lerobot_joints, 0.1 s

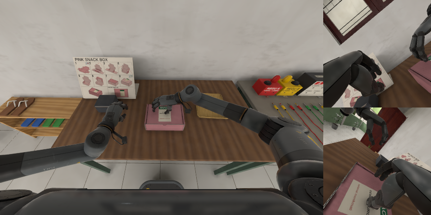R joints 46 47 -63 82 -59 41 106, 528 7 887, 4 32 -95, 11 94 32, 58, tips 17 10 124, 27 84 125, 6 85 125, -16 85 121. L joints 13 85 -64 133 -49 -55 119, 473 198 952, 63 -6 -77, -77 7 -64, 20, tips 16 -28 124, 25 -65 125, 6 -65 124, -14 -65 121. Torso joints 677. Base. Head 0 52. Camera 123 -1 1426, 62 0 -78, 0 -100 0
{"right_j1.pos": 45.7, "right_j2.pos": 47.0, "right_j3.pos": -63.4, "right_j4.pos": 82.2, "right_j5.pos": -58.9, "right_j6.pos": 40.9, "right_j7.pos": 106.0, "right_grip.pos": 60, "right_thumb_x.pos": 17.1, "right_thumb_y.pos": 10.3, "right_thumb_z.pos": 123.7, "right_index_x.pos": 27.0, "right_index_y.pos": 84.4, "right_index_z.pos": 124.8, "right_middle_x.pos": 5.6, "right_middle_y.pos": 85.0, "right_middle_z.pos": 124.6, "right_ring_x.pos": -16.0, "right_ring_y.pos": 84.6, "right_ring_z.pos": 121.3, "left_j1.pos": 12.9, "left_j2.pos": 85.2, "left_j3.pos": -64.0, "left_j4.pos": 133.4, "left_j5.pos": -48.7, "left_j6.pos": -55.3, "left_j7.pos": 119.0, "left_grip.pos": 21, "left_thumb_x.pos": 16.3, "left_thumb_y.pos": -28.2, "left_thumb_z.pos": 123.9, "left_index_x.pos": 25.1, "left_index_y.pos": -64.7, "left_index_z.pos": 124.8, "left_middle_x.pos": 5.6, "left_middle_y.pos": -64.6, "left_middle_z.pos": 124.3, "left_ring_x.pos": -14.2, "left_ring_y.pos": -65.3, "left_ring_z.pos": 120.7, "t1.pos": 677.4, "forward.pos": 0.0, "left.pos": 0.0, "turn_left.pos": 0.0, "pan.pos": 0.0, "tilt.pos": 51.5}

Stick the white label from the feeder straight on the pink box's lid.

{"right_j1.pos": 44.4, "right_j2.pos": 48.3, "right_j3.pos": -63.0, "right_j4.pos": 85.2, "right_j5.pos": -58.9, "right_j6.pos": 39.8, "right_j7.pos": 106.4, "right_grip.pos": 63, "right_thumb_x.pos": 19.1, "right_thumb_y.pos": 7.7, "right_thumb_z.pos": 123.6, "right_index_x.pos": 26.8, "right_index_y.pos": 84.1, "right_index_z.pos": 124.8, "right_middle_x.pos": 5.6, "right_middle_y.pos": 84.2, "right_middle_z.pos": 125.2, "right_ring_x.pos": -16.3, "right_ring_y.pos": 84.1, "right_ring_z.pos": 121.4, "left_j1.pos": 12.8, "left_j2.pos": 85.4, "left_j3.pos": -64.0, "left_j4.pos": 133.8, "left_j5.pos": -48.7, "left_j6.pos": -55.5, "left_j7.pos": 118.9, "left_grip.pos": 21, "left_thumb_x.pos": 16.1, "left_thumb_y.pos": -27.8, "left_thumb_z.pos": 123.9, "left_index_x.pos": 25.4, "left_index_y.pos": -64.8, "left_index_z.pos": 124.8, "left_middle_x.pos": 5.6, "left_middle_y.pos": -63.8, "left_middle_z.pos": 124.3, "left_ring_x.pos": -13.9, "left_ring_y.pos": -64.7, "left_ring_z.pos": 120.8, "t1.pos": 676.9, "forward.pos": 0.0, "left.pos": 0.0, "turn_left.pos": 0.0, "pan.pos": 0.0, "tilt.pos": 51.5}
